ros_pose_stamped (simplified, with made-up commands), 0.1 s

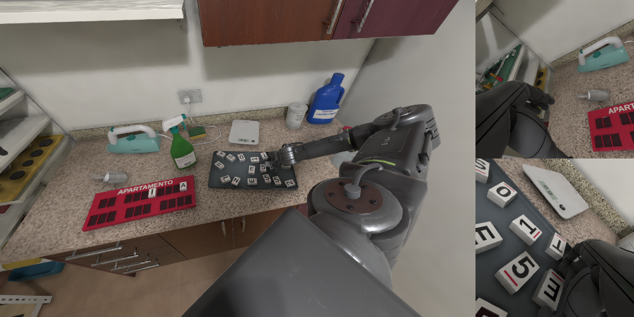R 371 -499 925, 0 0 -100, 83 -55 0, 32, tips 12 8 91, 13 70 92, 5 37 62, -8 34 55, -18 33 50. L 546 164 1296, 0 0 -100, -100 0 0, 81, tips 13 10 103, 18 -89 104, 3 -90 105, -11 -90 102, -24 -88 86. Base. Head -41 48. Camera 112 -53 1525, 50 -44 -75, -66 -75 0
right_pose: {position: {x: 0.3709, y: -0.4993, z: 0.9252}, orientation: {x: 0.880, y: 0.474, z: 0.001, w: 0.002}}
right_gripper: {position: 0.0322}
right_thumb: {thumb_x: 0.0124, thumb_y: 0.0085, thumb_z: 0.0913}
right_index: {index_x: 0.0126, index_y: 0.0697, index_z: 0.0920}
right_middle: {middle_x: 0.0050, middle_y: 0.0369, middle_z: 0.0618}
right_ring: {ring_x: -0.0082, ring_y: 0.0337, ring_z: 0.0555}
right_little: {little_x: -0.0177, little_y: 0.0331, little_z: 0.0499}
left_pose: {position: {x: 0.5460, y: 0.1638, z: 1.2960}, orientation: {x: 0.708, y: -0.707, z: -0.001, w: 0.000}}
left_gripper: {position: 0.0806}
left_thumb: {thumb_x: 0.0126, thumb_y: 0.0103, thumb_z: 0.1033}
left_index: {index_x: 0.0177, index_y: -0.0890, index_z: 0.1042}
left_middle: {middle_x: 0.0033, middle_y: -0.0895, middle_z: 0.1052}
left_ring: {ring_x: -0.0105, ring_y: -0.0901, ring_z: 0.1021}
left_little: {little_x: -0.0237, little_y: -0.0879, little_z: 0.0857}
base: {forward: 0.0000, left: 0.0000, turn_left: 0.000}
head: {pan: -0.719, tilt: 0.839}

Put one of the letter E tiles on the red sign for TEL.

right_pose: {position: {x: 0.3712, y: -0.4995, z: 0.9212}, orientation: {x: 0.881, y: 0.474, z: 0.001, w: 0.002}}
right_gripper: {position: 0.0254}
right_thumb: {thumb_x: 0.0134, thumb_y: 0.0135, thumb_z: 0.0903}
right_index: {index_x: 0.0137, index_y: 0.0647, index_z: 0.0910}
right_middle: {middle_x: 0.0050, middle_y: 0.0369, middle_z: 0.0619}
right_ring: {ring_x: -0.0083, ring_y: 0.0337, ring_z: 0.0556}
right_little: {little_x: -0.0184, little_y: 0.0332, little_z: 0.0492}
left_pose: {position: {x: 0.5462, y: 0.1636, z: 1.2960}, orientation: {x: 0.708, y: -0.706, z: -0.001, w: 0.001}}
base: {forward: 0.0001, left: 0.0000, turn_left: 0.000}
head: {pan: -0.717, tilt: 0.839}
